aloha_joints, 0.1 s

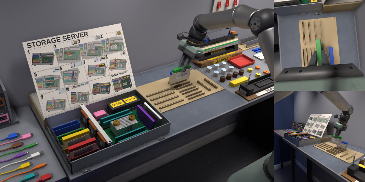R joints 17 48 9 69 14 67 -107, 671 -58 114, 0 34 -94, 100 0 0, 15. Torso joints 533. Camera -227 790 825, 68 -46 -57, -53 -85 4
[0.298, 0.840, 0.157, 1.210, 0.249, 1.175, -1.862, 0.13, 0.533]

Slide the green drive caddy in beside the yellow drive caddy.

[0.236, 0.790, 0.172, 1.282, 0.254, 1.130, -1.795, 0.00, 0.533]
